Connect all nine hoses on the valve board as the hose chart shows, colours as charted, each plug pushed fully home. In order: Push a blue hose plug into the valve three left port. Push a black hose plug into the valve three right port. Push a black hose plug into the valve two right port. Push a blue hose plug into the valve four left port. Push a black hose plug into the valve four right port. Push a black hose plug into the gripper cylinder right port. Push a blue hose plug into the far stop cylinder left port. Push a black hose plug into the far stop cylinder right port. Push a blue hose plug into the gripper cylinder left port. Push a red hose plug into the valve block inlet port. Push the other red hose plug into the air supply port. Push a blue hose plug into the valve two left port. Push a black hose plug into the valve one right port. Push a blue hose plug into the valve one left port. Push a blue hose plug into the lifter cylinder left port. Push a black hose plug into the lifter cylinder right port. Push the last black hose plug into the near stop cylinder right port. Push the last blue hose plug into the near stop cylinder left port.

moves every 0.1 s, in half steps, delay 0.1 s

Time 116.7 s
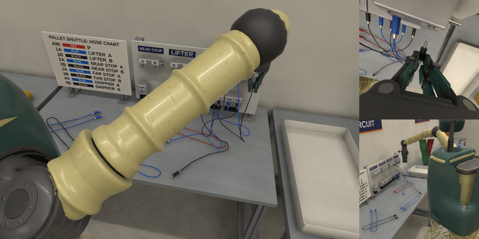C540 R580648488500600501599500483012e540552381

hold
R498500510
R499500520
R500500521
R501498518
R502496517501500499500
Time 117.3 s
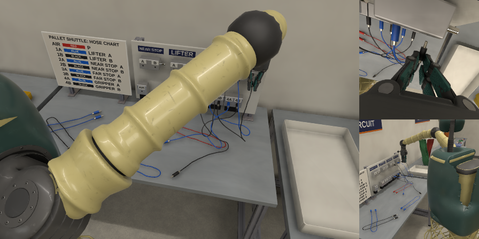C540 R580648493500600500599500483012e539554385

R501498516
R502500514
R502500514
hold
hold
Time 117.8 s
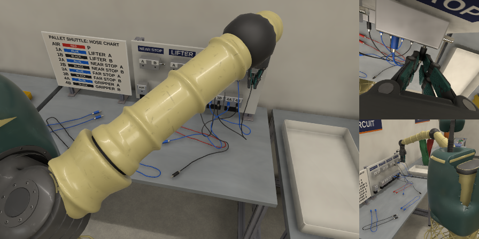C540 R581648496500600501599500483012e538556388

hold
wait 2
R502500509
R504500516
R503500519
R503500521
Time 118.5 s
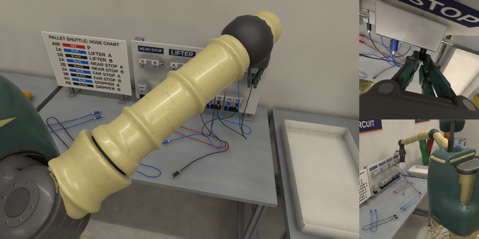C540 R581648498500600500599500483012e537558390

hold
hold
R501500504
R500500497
R500500497e509496486
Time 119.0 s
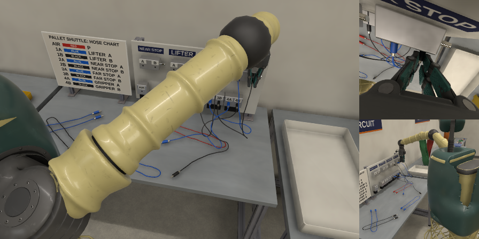C540 R581648498500600500599500483012e537558390

R499500499
hold
hold
R500500497
R499500499500500500516
hold
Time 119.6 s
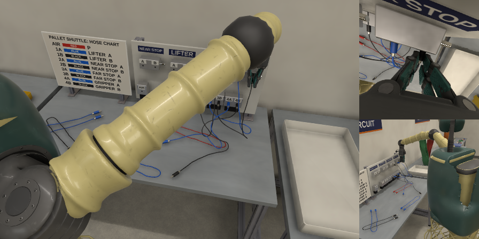C540 R581648498500600501599500483012e538558389

hold
hold
R499496499
R498488489
R495478474
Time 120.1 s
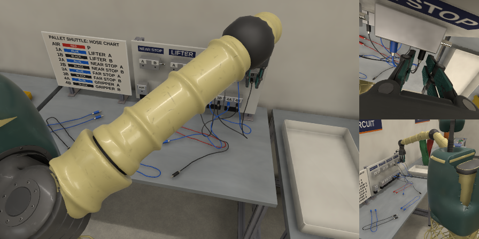C540 R581648497500600501599500483029e538557388

R491468457
R487464441
R482474421
R476490406499496501500e522444412
R457510403499482501500e524454408
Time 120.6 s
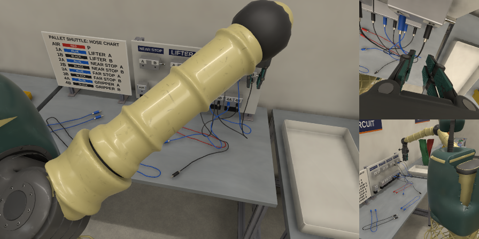C540 R578641481501600501599499483029e542542370

R436528409499466501500e521464416
R417540419499452501500e516476428
R404546428499444501500e515486440
R398552433499438501500e515494451
R398554436499436501500e513498461
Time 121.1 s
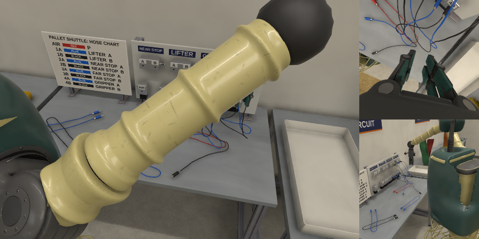C540 R558651458500600501597499523029e546535351

R395558444499434501500e514506477
R393558457500430500500e510512493
R393560476500428500500e506518516
R394562494499428501500e504528540
R399562517499426501500e497534562
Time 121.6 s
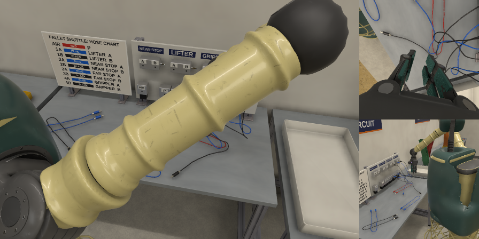C540 R529667446500600501563499577029e548538353

R404564534500428500500e491542579
R406562554500428500500e486550591
R409562567500428500500e480556600
R418562567500434500500e476558595
R428562561501444501500e475558585
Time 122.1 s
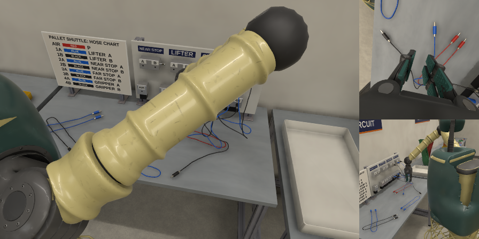C540 R504684459500600499499501600029e543552378

R446568547503456500500e480556570
R462572535503468500500
R478560520501482501500
R493542510
R500520503503500500500
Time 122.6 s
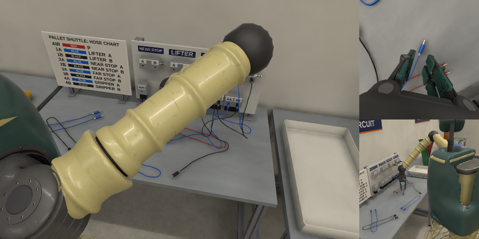C540 R492702469500600499467501595029e539564392

hold
hold
R500500500
hold
hold
R501512499500504500500
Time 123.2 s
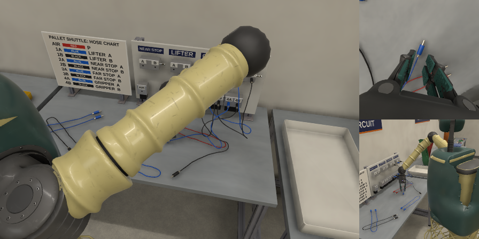C540 R492704469500600500468499595029e539565392

R503524497500510500500
R503534497500510500500e501522510
R503536500500508500500e501524510
R503534500500506500500e498522513
R500526500e497518511
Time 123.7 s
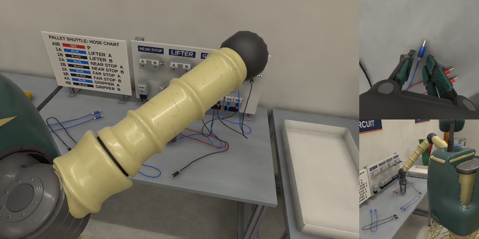C540 R493711469500600500475500597029e538570395

R497514500
hold
hold
R500500500
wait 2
R500500500500500500472
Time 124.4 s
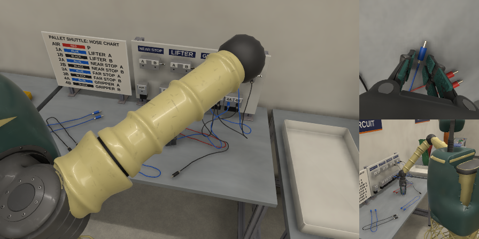C540 R493714469500600500475500597029e538571396

hold
hold
hold
R500490500
R500474500
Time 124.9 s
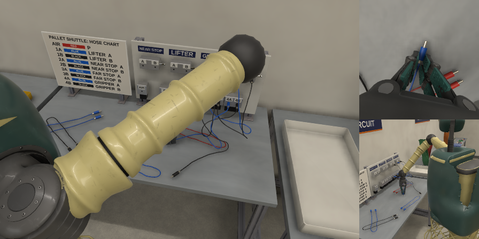C540 R493714469500600500475500597012e538571396

R501454501500506500500
R506436503500514500500e507462475
R517428506499528501500e507462472
R528430510499546501500e506458471
R535434514500560503500e504458469
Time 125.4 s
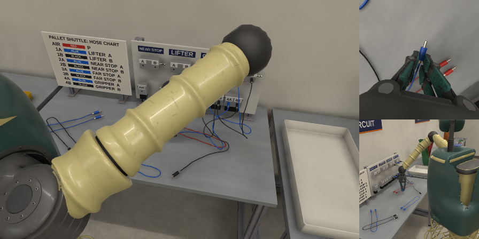C540 R496699470500600500491500600012e539560389

R538436514500568503500e501458472
R540434514500570503500
R540434514500570503500
R539434516500570503500
R539434516500570503500e490456477
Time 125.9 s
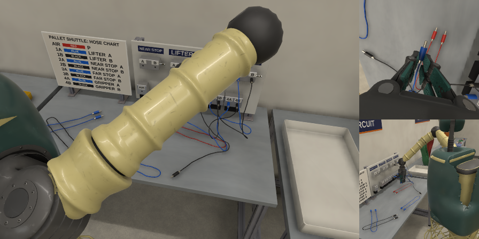C540 R506681473498600502554500584012e538547382

R539434516501570501500e488458478
R539434516501570501500e482454481
R539432516501570501500e477452483
R538434514501570501500e474454486
R537436517500566500500e472456490
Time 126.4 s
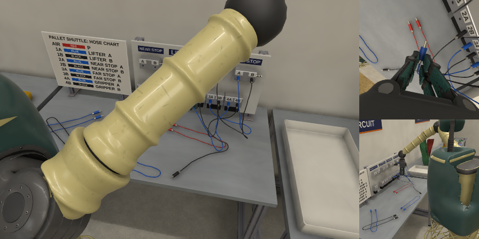C540 R517662478498600505595500532012e533535376

R536440519500562500500e472462496
R531452525501552499500
R527466538501536499500
R521480549500522500500
R515494557
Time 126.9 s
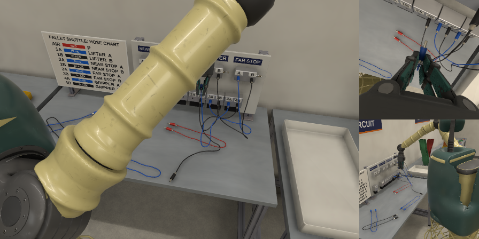C540 R526649485501600507599500485012e527530379

R510500553
R507500543
R503498527
R501498513
R500498503501500499500
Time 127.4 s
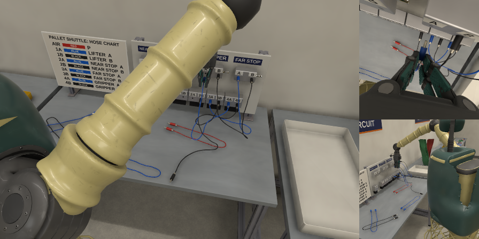C540 R528649497501600506598500483012e525535387

hold
hold
hold
R500500500
hold
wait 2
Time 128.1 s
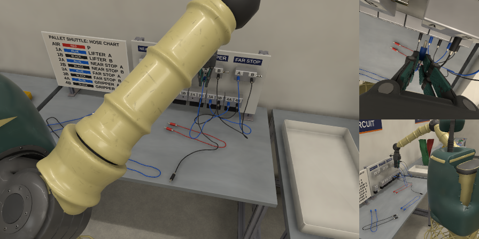C540 R528649497501600507599500483012e525535387

R501500510e506510503
R503500519
R505502520
R502502520
R499498517
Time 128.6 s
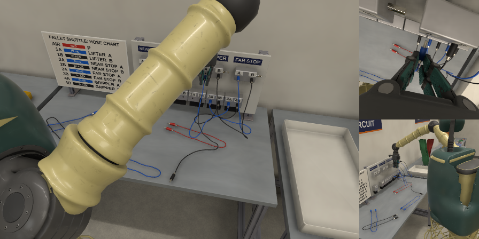C540 R529649501501600506599500483012e525538389

R501498516
R502500514
R504500513
hold
hold
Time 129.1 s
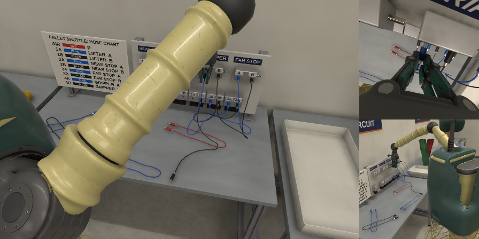C540 R530649504501600506599500483012e524540392

R501500501
hold
hold
R502500509
R504500516
